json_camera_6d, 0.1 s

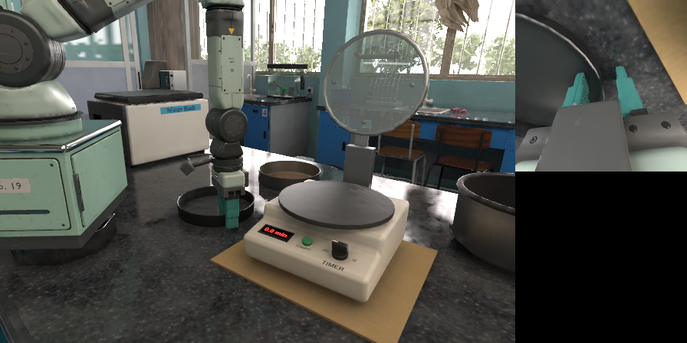R -69 111 757, -1 95 30, 40 28 -87, 40. Camera 355, 1 -95 -31
{"arm": {"position": [-0.069, 0.111, 0.757], "rotation": [0.918, -0.114, 0.381, 0.397, 0.282, -0.873], "gripper": 0.040}}

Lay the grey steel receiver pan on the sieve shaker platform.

{"arm": {"position": [-0.069, 0.110, 0.757], "rotation": [0.918, -0.114, 0.381, 0.397, 0.282, -0.873], "gripper": 0.000}}
